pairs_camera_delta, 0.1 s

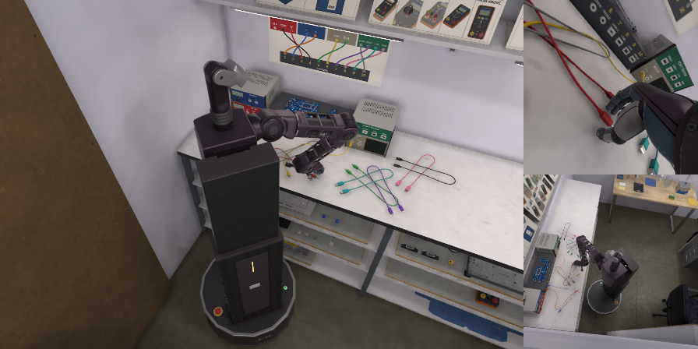R 244 2 1720, 19 65 73, 56 -68 47, 33, tips 12 15 104, 17 61 105, 4 61 105, -11 61 102, -23 63 92. Base. Camera 2125, -3 -65 -76

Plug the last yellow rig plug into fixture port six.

position x=+0 y=+0 z=-1 grip=+3 thumb thumb_x=+1 thumb_y=-2 thumb_z=+1 index index_x=+0 index_y=+0 index_z=+0 middle middle_x=+0 middle_y=+0 middle_z=+0 ring ring_x=+0 ring_y=-1 ring_z=+0 little little_x=+0 little_y=+0 little_z=+0 | base forward=+0 left=+0 turn_left=+0.0
